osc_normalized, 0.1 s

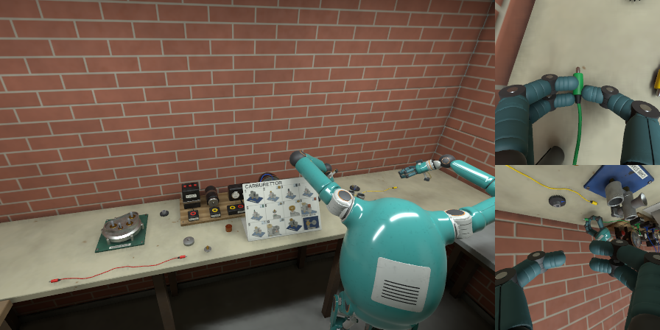R 533 -119 241, 28 75 -59, -92 38 5, 26, tips 0 -22 129, 12 21 130, -12 21 130. L 617 249 34, 54 -22 -81, -67 -70 -25, 5, tips 0 13 129, 12 -7 130, -12 -10 131. Base. Camera -986 375 971, 85 25 -46, 29 -96 1

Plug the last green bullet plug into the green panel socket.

[0.000, 0.000, 0.000, 0.000, 0.000, 0.000, 0.58, 0.000, 0.000, 0.000, 0.000, 0.000, 0.000, 0.000, 0.000, 0.000, 0.000, 0.000, 0.000, 0.000, 0.000, 0.000, 0.99, 0.000, 0.000, 0.000, 0.000, 0.000, 0.000, 0.000, 0.000, 0.000, 0.000, 0.000, 0.000]
